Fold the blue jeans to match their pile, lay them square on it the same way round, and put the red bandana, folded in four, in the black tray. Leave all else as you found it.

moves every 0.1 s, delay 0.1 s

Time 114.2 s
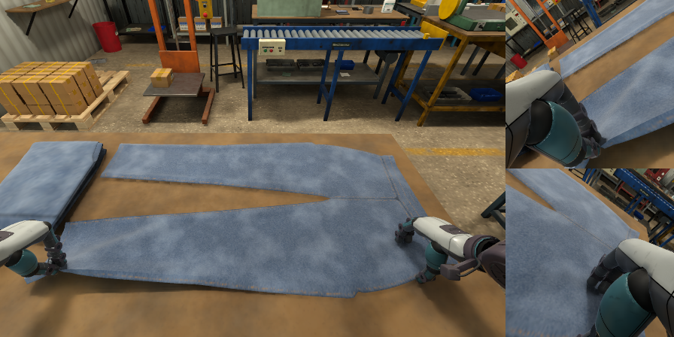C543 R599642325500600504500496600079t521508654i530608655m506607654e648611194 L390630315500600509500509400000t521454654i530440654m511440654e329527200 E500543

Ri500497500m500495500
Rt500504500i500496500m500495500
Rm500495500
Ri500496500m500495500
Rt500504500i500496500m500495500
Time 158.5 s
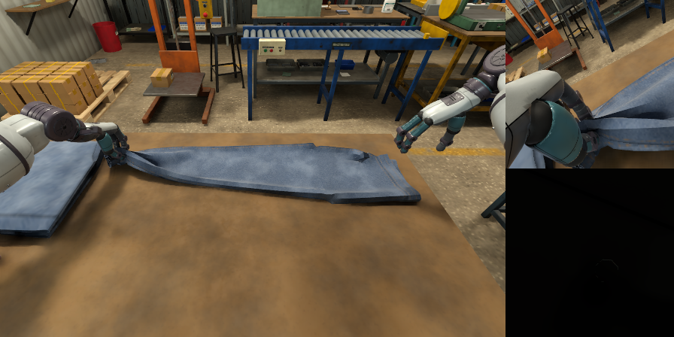C543 R626609394500600500400500499090t521503653i530613655m506613655e634580294 L387631411507600504501504400002t526442649i529415653m505425656e349576272 E500543

L518471501497499517500t500476488i500515495m501518492
L521471501497500517500e511488523
L523472501497500516500e513489524
L523473500498500515500e513489523
L524474500499500514500m503518492
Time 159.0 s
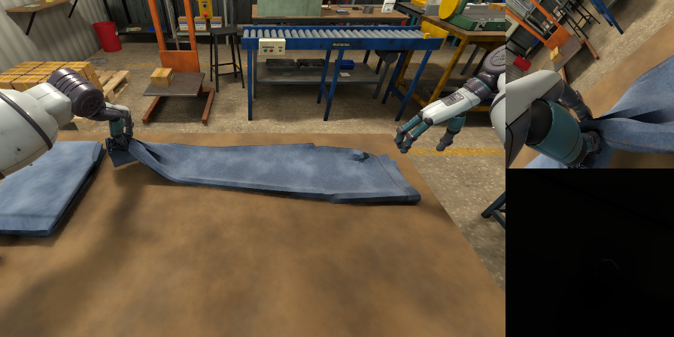C543 R626609394500600500400500499090t521503653i530613655m506613655e634580294 L395617411479598500501500400001t526442649i529415653m504426656e353570281 E500543

L524475500499500514500t500476488i500516495
L526475500499500513500
L527476499500500513500t500475488
L527477499500500513500
L528480499500500514500
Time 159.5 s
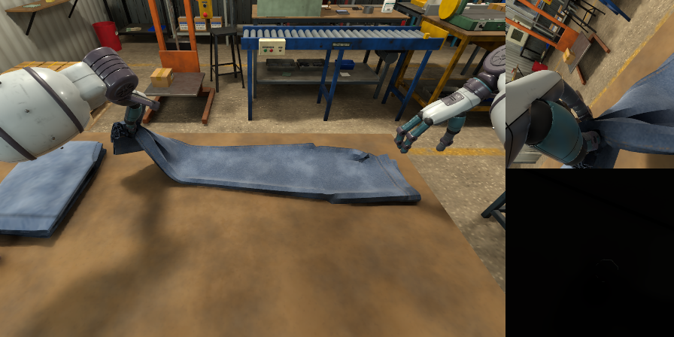C543 R626609394500600500400500499090t521503653i530613655m506613655e634580294 L407604410457590499501500400001t527442650i530415653m506426656e360566292 E500543

L528480500500500514500e522490525
L530484499499500513500m501519491e523490524
L530485499499500512500
L531488499500500512500
L531490499500500512500i500517495
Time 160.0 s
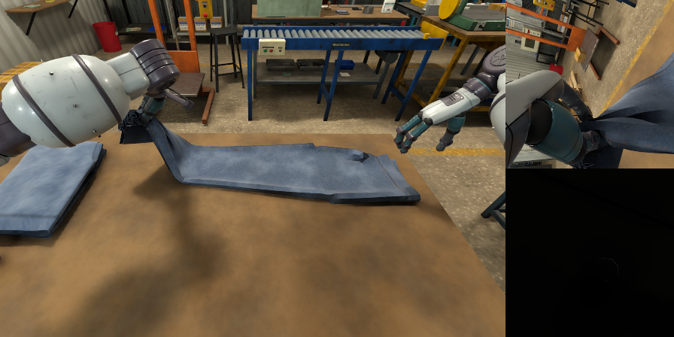C543 R626610394500600500400500499090t521503653i530613655m506613655e633580294 L420595410438579499501499400001t527442650i530415653m505426656e371563304 E500543

L532490499500500511500
L532490500500500511500t500475487e528492522
L533491499500500511500e529492521
L534491499500500511500e531492521
L533493499500500510500e531494519
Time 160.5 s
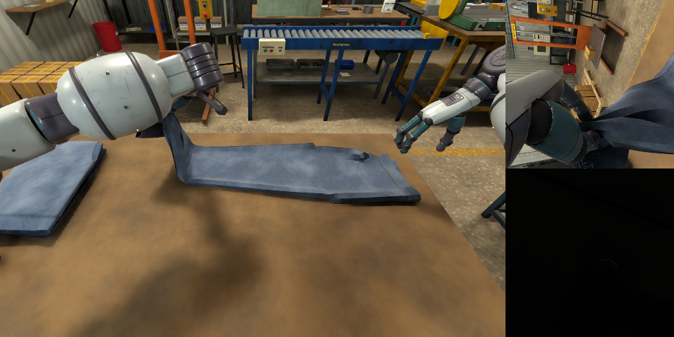C543 R626609394500600500400500499090t521503653i530613655m506613655e634581294 L436589410424565499501500400001t527442650i530415653m505427656e385560314 E500543

L531496499500500509500e530496517
L525498499500499508500e525497513
L519499499500500506500
L510499500
L504499500500500501500
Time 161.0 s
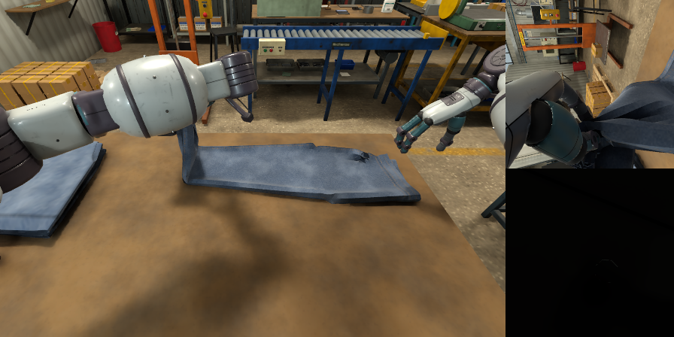C543 R626609394500600500400500499090t521503653i530613655m506613655e633580294 L448587409416554499501500400000t527442650i530415653m505427656e398558322 E500543

hold
hold
hold
hold
hold
